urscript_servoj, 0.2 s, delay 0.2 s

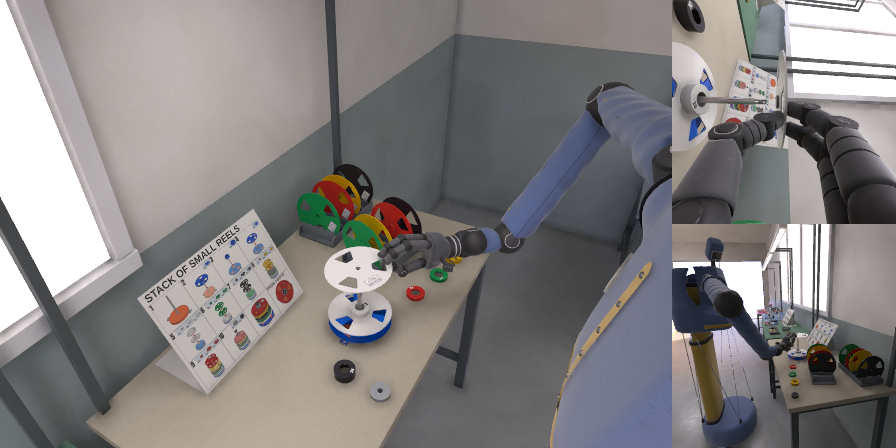R joints 69 73 -129 114 49 21 63, 644 -288 207, 63 77 7, -4 -5 100, 0, tips 0 -10 176, 15 9 177, -15 9 178. Torso joints 840. Base. Camera 208 611 1040, 45 -68 -58, -85 -52 -4
servoj([1.2030, 1.2656, -2.2502, 1.9850, 0.8593, 0.3585, 1.0996])
rq_move(255)
set_thumb([0.000, -0.010, 0.176])
set_index([0.015, 0.009, 0.177])
set_middle([-0.015, 0.009, 0.178])
set_torso([0.840])
set_base([0.000, 0.000, 0.0000])

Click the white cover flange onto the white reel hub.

servoj([1.1860, 1.2613, -2.2411, 1.9808, 0.8746, 0.3558, 1.0999])
set_thumb([0.000, 0.018, 0.159])
set_index([0.015, -0.012, 0.167])
set_middle([-0.015, -0.014, 0.166])
set_torso([0.839])
set_base([0.000, 0.000, 0.0006])
